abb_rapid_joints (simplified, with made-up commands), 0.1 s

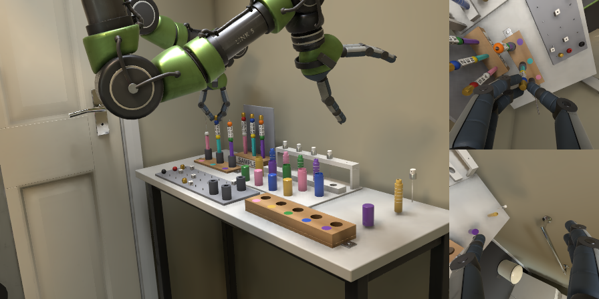R joints 16 2 118 9 -104 13, 578 -348 300, 78 -24 -58, 47 -39 79, 126, tips 0 -75 146, 12 74 147, -12 74 147. L joints 3 45 35 -25 -112 -40, 648 293 168, 0 0 -100, -82 57 0, 5, tips 0 13 146, 12 -12 147, -12 -7 147. Torso joints 779. Base. Camera -174 -952 416, 55 80 -24, 81 -58 -7
T_ROB_R: MoveAbsJ [16.2,2.1,117.7,9.0,-103.8,13.4], v10, fine, tool0;
T_ROB_R: g_MoveTo 126.1;
T_ROB_R: Set_thumb [0.0,-74.9,145.6];
T_ROB_R: Set_index [11.5,73.7,146.7];
T_ROB_R: Set_middle [-11.5,73.7,146.7];
T_ROB_L: MoveAbsJ [3.0,45.4,35.2,-24.9,-112.4,-40.5], v10, fine, tool0;
T_ROB_L: g_MoveTo 5.2;
T_ROB_L: Set_thumb [0.0,12.7,145.5];
T_ROB_L: Set_index [11.5,-12.2,147.4];
T_ROB_L: Set_middle [-11.5,-6.9,147.1];
Set_torso [779.4];
Set_base [0.0,0.0,0.0];

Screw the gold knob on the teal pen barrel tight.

T_ROB_R: MoveAbsJ [16.2,2.1,117.8,9.0,-103.8,13.4], v10, fine, tool0;
T_ROB_R: Set_index [11.5,73.6,146.8];
T_ROB_R: Set_middle [-11.5,73.6,146.8];
T_ROB_L: MoveAbsJ [1.5,39.3,46.5,-34.4,-105.6,-62.5], v500, fine, tool0;
T_ROB_L: g_MoveTo 0.0;
T_ROB_L: Set_thumb [0.0,4.7,143.5];
T_ROB_L: Set_index [11.5,-6.2,145.4];
T_ROB_L: Set_middle [-11.5,-4.9,145.1];
Set_base [0.0,0.1,0.0];
